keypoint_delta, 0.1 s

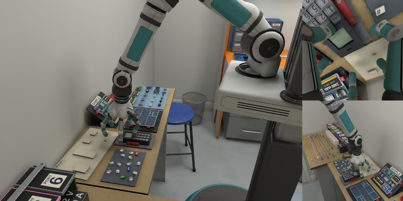R -133 591 828, -10 100 2, -98 -10 19, 105, tips 0 -60 145, 57 -19 147, 36 49 147, -36 49 147, -57 -19 147. Base. Camera 637, 0 47 88, 100 0 0

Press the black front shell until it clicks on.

R504497499495504502487494504t500499502i500500500m500500500r500500500l500500500 B500500500
